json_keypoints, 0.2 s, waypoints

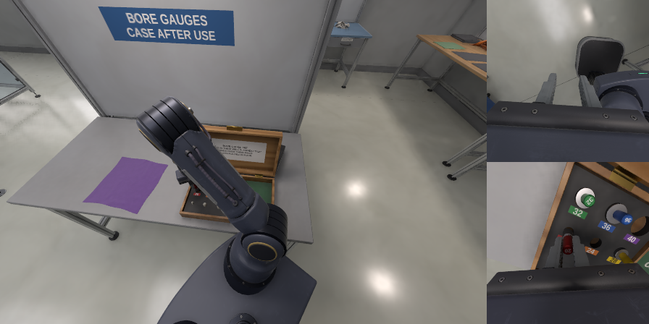R 463 -242 81, 0 0 -100, -49 -87 0, 15. L 240 363 353, 0 0 -100, -1 -100 0, 36. Base. Head -51 51. Camera 20 -58 790, 39 -49 -78, -78 -63 0
{"right": {"points": [463.5, -241.9, 201.4, 472.1, -227.1, 81.3, 454.8, -257.7, 81.5]}, "left": {"points": [240.3, 363.5, 473.0, 240.2, 335.1, 353.0, 240.5, 391.6, 353.0]}, "base": [0.0, 0.0, 0.000], "head": [-0.889, 0.896]}

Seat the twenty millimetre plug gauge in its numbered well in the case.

{"right": {"points": [463.0, -242.7, 202.0, 468.1, -234.3, 81.9, 457.9, -252.1, 82.0]}, "left": {"points": [240.5, 363.3, 473.0, 240.3, 335.0, 353.0, 240.6, 391.5, 353.0]}, "base": [0.1, 0.0, 0.000]}
